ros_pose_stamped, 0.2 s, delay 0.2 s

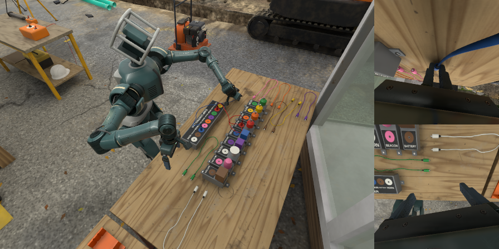R 399 -442 235, 0 0 -100, 0 -100 0, 110. L 605 286 19, 33 56 -76, -86 52 1, 13. Base. Camera 644 -887 988, -24 63 -74, 95 31 -4
right_pose: {position: {x: 0.3991, y: -0.4421, z: 0.2352}, orientation: {x: -1.000, y: 0.000, z: 0.000, w: 0.000}}
right_gripper: {position: 0.1100}
left_pose: {position: {x: 0.6049, y: 0.2864, z: 0.0193}, orientation: {x: -0.459, y: 0.818, z: 0.176, w: 0.300}}
left_gripper: {position: 0.0131}
base: {forward: 0.0000, left: 0.0000, turn_left: 0.000}

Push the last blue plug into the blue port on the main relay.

right_pose: {position: {x: 0.3990, y: -0.4421, z: 0.2352}, orientation: {x: -1.000, y: 0.000, z: 0.000, w: 0.000}}
left_pose: {position: {x: 0.5981, y: 0.2707, z: 0.0915}, orientation: {x: -0.498, y: 0.798, z: 0.128, w: 0.313}}
left_gripper: {position: 0.0002}
base: {forward: -0.0001, left: 0.0000, turn_left: 0.000}
